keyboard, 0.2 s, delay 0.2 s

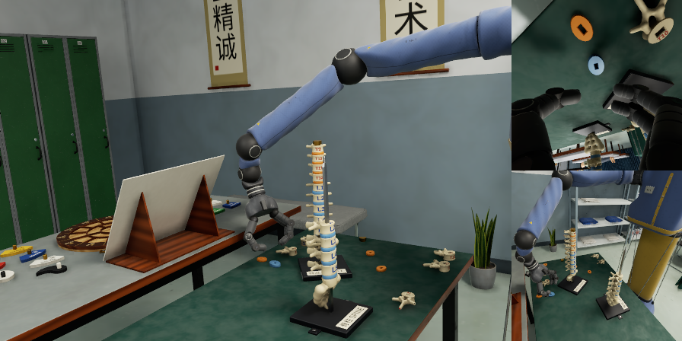R 21 526 1465, 24 90 -35, 94 -13 31, 48, tips 0 -36 159, 15 34 160, -15 34 160. Base. Camera 596, -1 18 98, 100 7 0

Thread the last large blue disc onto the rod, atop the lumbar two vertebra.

> a1 f5 w1 x1
